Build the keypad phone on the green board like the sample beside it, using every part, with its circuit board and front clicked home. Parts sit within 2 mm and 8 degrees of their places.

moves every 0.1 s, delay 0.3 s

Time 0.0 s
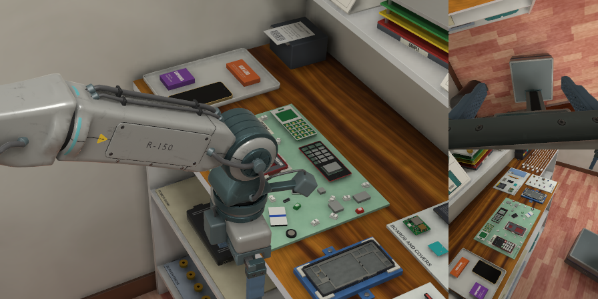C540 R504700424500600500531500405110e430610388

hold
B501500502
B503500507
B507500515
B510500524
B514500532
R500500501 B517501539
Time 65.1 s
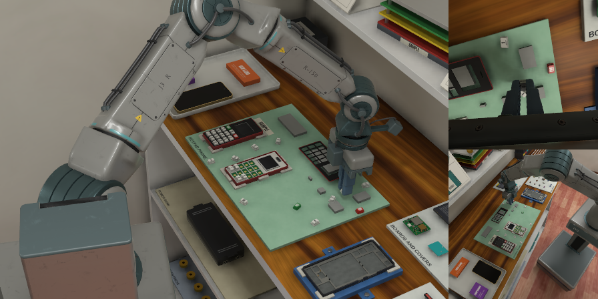C540 R562765537500600500533500406008e493656529

R442498517500450500500e473474491
R443499517500450501500e476477490
R443499517500450501500
R442501517500450500500
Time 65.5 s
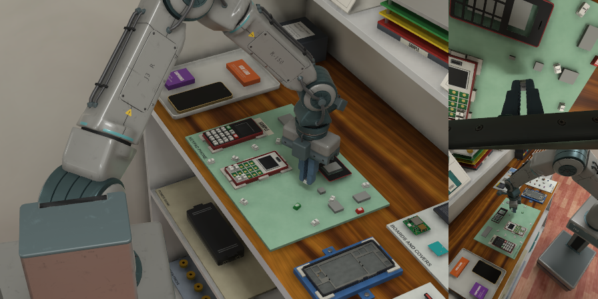C540 R541763544501600500582499443008e482645527

R444502516500452500500
R455503513500461500500
R470504509500472500500
R485505505500485501500
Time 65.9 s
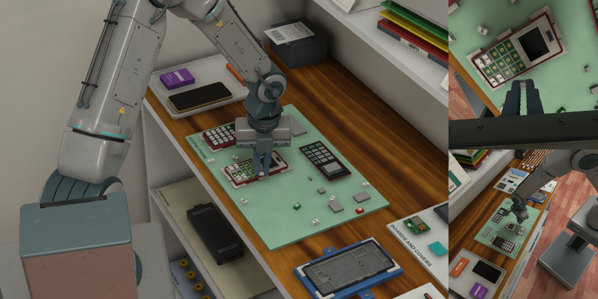C540 R515763552501600500598499520008e471634522

R495504502
R500502500
hold
hold
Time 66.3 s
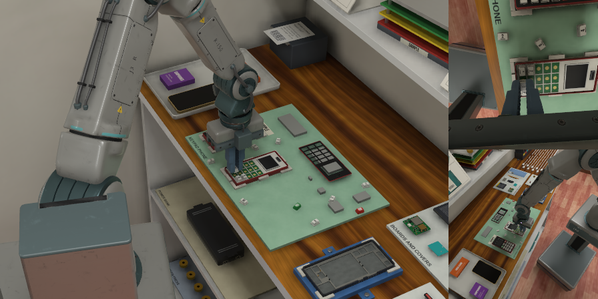C540 R506765554500600500589500546008e469633522

R500504500
R500507500
R500507500
R500505500
hold
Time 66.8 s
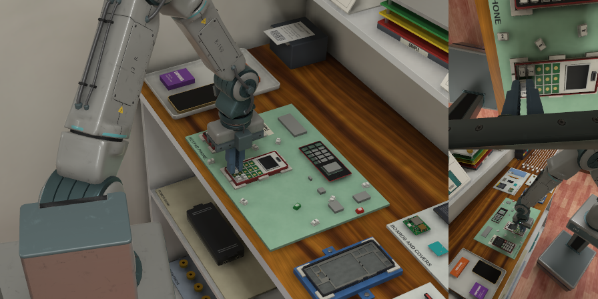C540 R506766554500600500589500545008e470634522

R500501500500500500507
hold
hold
hold
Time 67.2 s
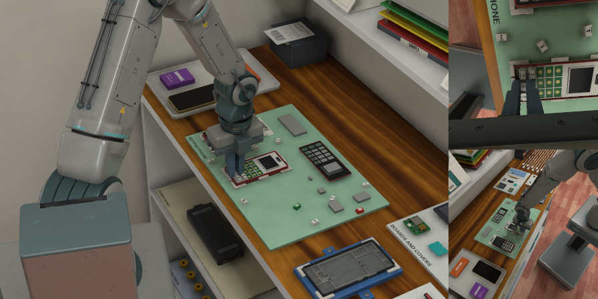C540 R506768554500600500589500545008e471635523

R500499499
R500495499
R502491499500501500505
R513490495
R526491490
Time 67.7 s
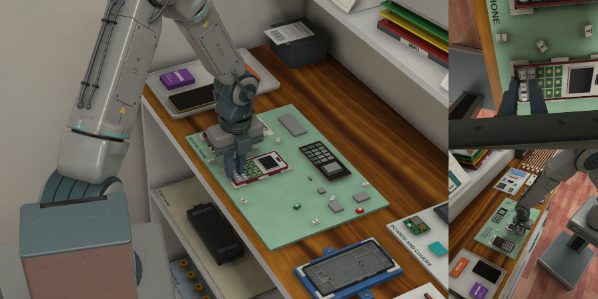C540 R506768554500600500589500545015e471635523

R543493482500501500500
R556495477500502500500e528506492
R562498474500502500500
R563499474500502500500
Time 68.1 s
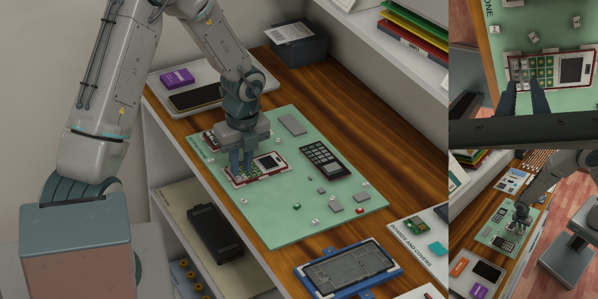C540 R511764552500600500590500544020e472633520

R563500473500502499500
R563501473500502499500
R562504473500502500500
R560506475500502500500
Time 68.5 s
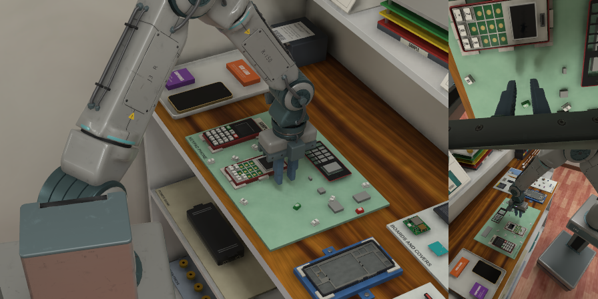C540 R536763542500600500591500542020e486637516

R549507479
R534507486500501499500
R517505493
R505504498
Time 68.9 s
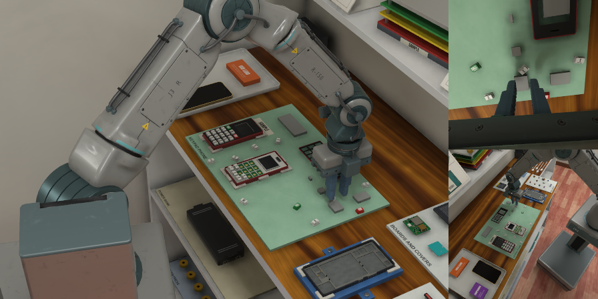C540 R562764531500600500592500539020e501645511

hold
hold
hold
hold
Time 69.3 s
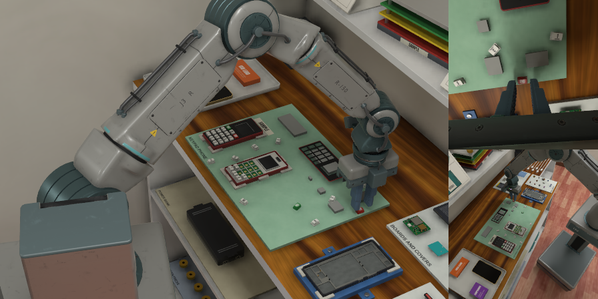C540 R571767527500600500592500538020e507650509

R500504500
R500508500
R500509500
R500505500
R499502500
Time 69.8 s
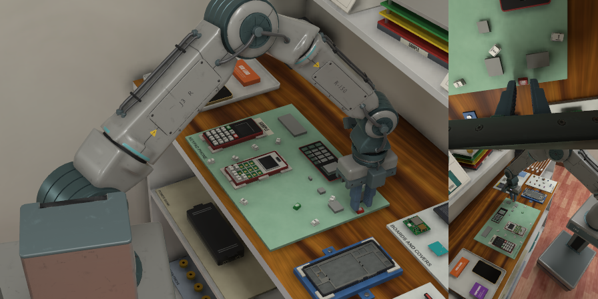C540 R571767527500600500592500538020e507650510

R499501500500500500491
hold
R500500500
hold
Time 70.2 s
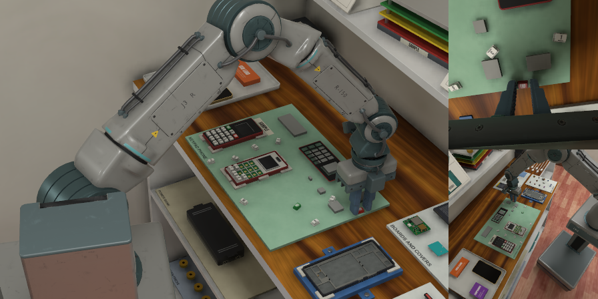C540 R571770527500600500592500538020e508652510

R500498500500500500497
R500491500
R498484501500501500500
R490485506500508500500e486491507
R480491512500518500500
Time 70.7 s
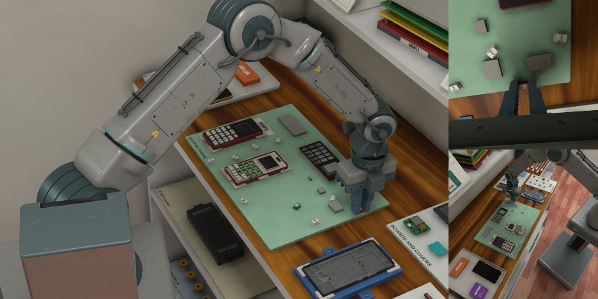C540 R571770527500600500592500538013e508651510

R466495520500529500500
R456494525500537500500
R451495527500541500500
R451498528500542500500
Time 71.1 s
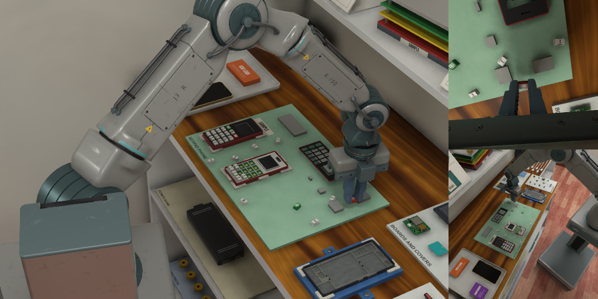C540 R565765531500600500598500522013e503648512

R451500528500542501500
R451499528500542501500
R450500528500542500500e454499524
R452502527499541500500
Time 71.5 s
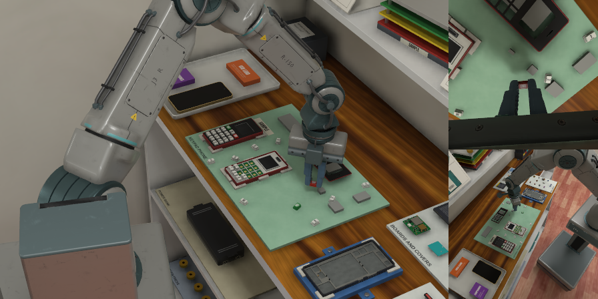C540 R545763542501600500594499465013e487643522

R462504522500533501500
R474505515500523501500
R488505507500512500500
R495504503
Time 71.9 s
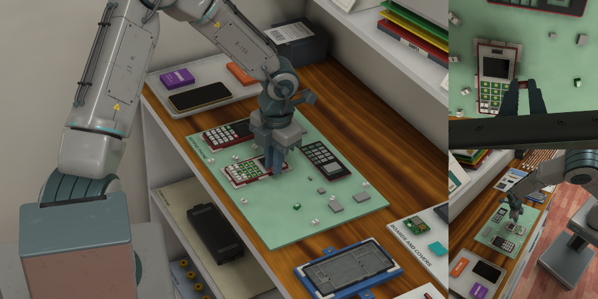C540 R525763553500600500558499419013e469642531

hold
hold
R500500499
hold
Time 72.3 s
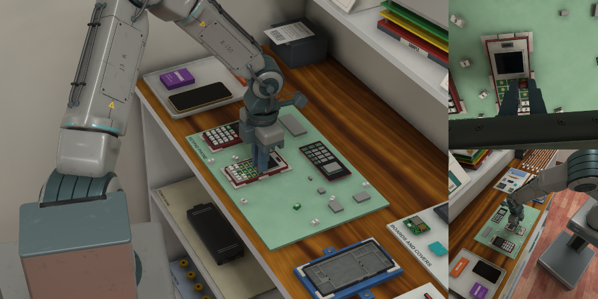C540 R520765556500600500545500411013e463644534

R500501500
R500504500
R500507500
R500507500
R500504500500501500500
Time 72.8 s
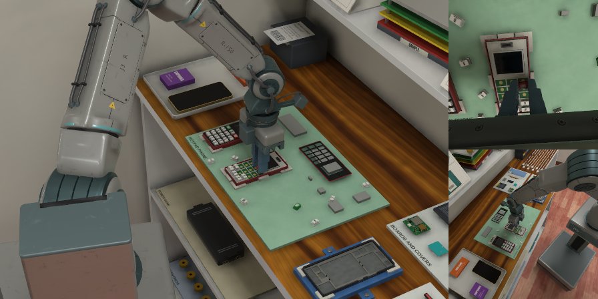C540 R520766556500600500545500411013e463644534

R500502500
R500501500500500500507
hold
R500499500
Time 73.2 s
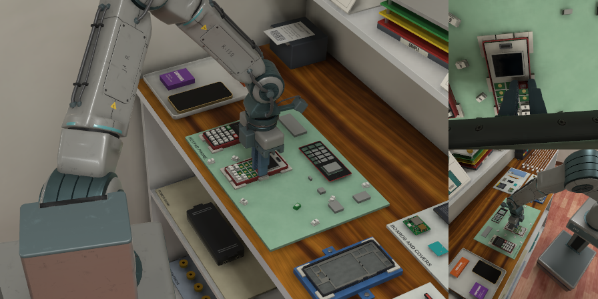C540 R520768556500600500545500411013e464645535

R500495500
R500491502
R499490511500498500500
R498492523500495500500
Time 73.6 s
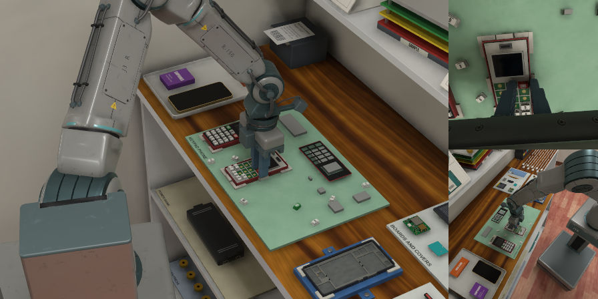C540 R520768556500600500545500411020e464645535

R496496540500491500500
R495501549500489500500
R496505544500490500500
R497507531500494500500
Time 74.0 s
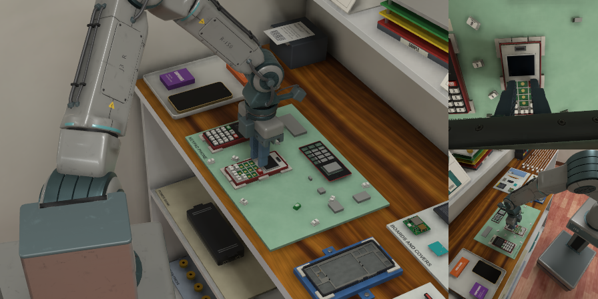C540 R519764562500600500549500413020e462645535

R498506515501497500500
R499504505
hold
hold
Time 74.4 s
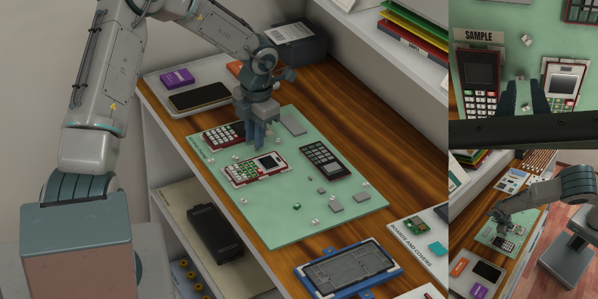C540 R518766578500600499559499419020e461652541

hold
R500505500e498505503
R500509500
R500509500
R500504500
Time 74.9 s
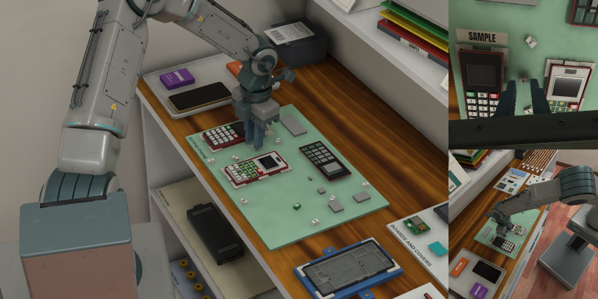C540 R518767579500600500559500420020e461653541

R500502499
R500501500500500500491
hold
hold
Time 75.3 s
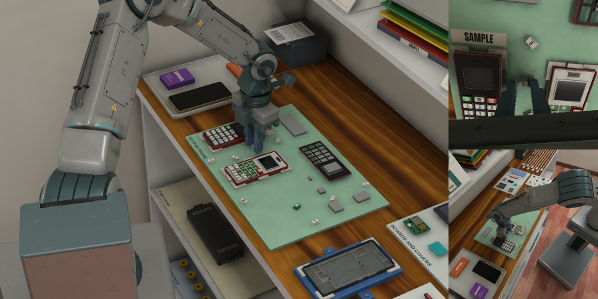C540 R518770579500600500559500420020e461655542

R500500500500500500497
R500498500
R500491500
R500484499500498500500
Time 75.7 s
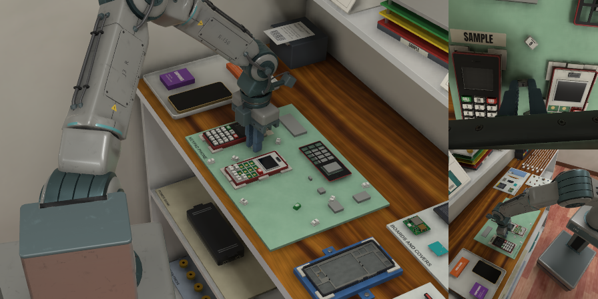C540 R518770579500600500559500420013e461655543

R499486497500488500500
R498493495500475500500
R497498492500459500500
R496498489500448500500
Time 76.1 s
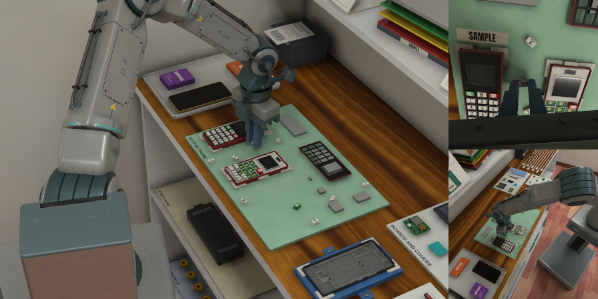C540 R518766578500600500565500424013e461652541

R495498488500442500500
R495499488500441500500e514486484
R495499488500441500500
R495499488500440500500
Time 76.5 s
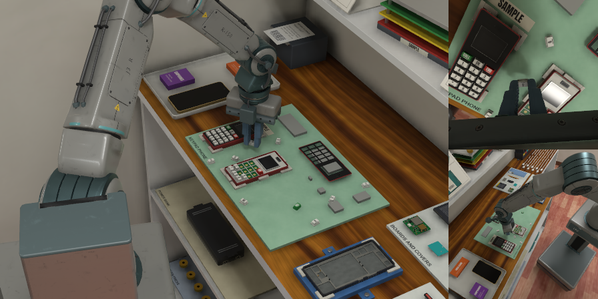C540 R516765575500600500596500471013e465647536

R495499488500440500500
R495499488500441500500
R495499488500441500500
R495499487500441500500
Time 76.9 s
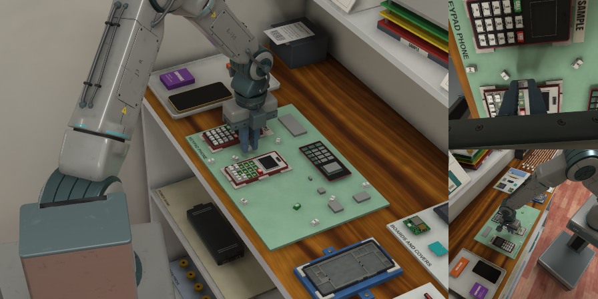C540 R514764569500600500578500562013e473640527

R495500488500441500500e514493484
R496501488500443500500
R496501491500453500500
R498501493500467500500
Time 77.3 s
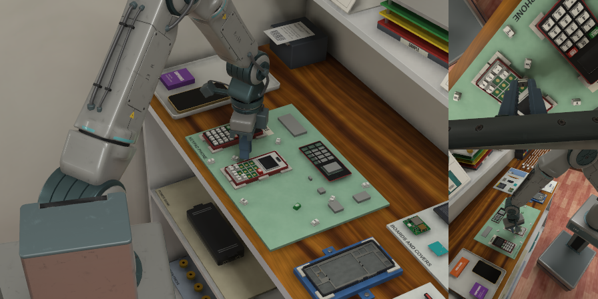C540 R512764565500600500515500599013e479637521

R498502497500483500500
R499503499
hold
hold
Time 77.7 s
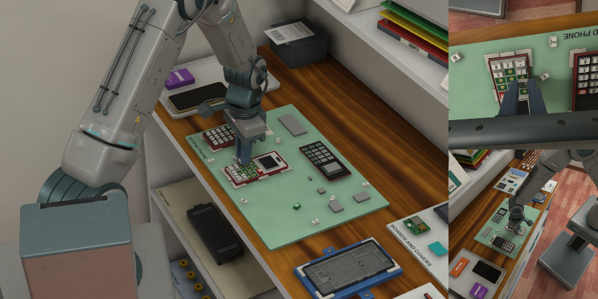C540 R511765561500600500457500590013e484635516

R500500500500500500500
R500500500
R500501500
R500504500
R500507500
R500506500
